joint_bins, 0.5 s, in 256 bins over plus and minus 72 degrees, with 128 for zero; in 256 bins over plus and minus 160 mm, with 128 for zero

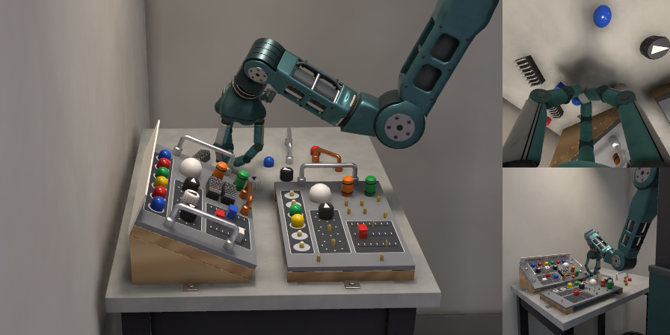R joints -17 16 104 -35 -90 -125, 520 64 901, 14 3 -99, -69 72 -7, 13, tips 0 -18 152, 7 4 148, -16 9 152. Torso joints 706. Base. Camera -84 1463 1546, 34 -85 -40, -93 -38 1

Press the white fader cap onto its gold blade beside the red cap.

128 124 130 127 129 131 0 128 128 128 128 128 128 128 128 128 128 128 128 128
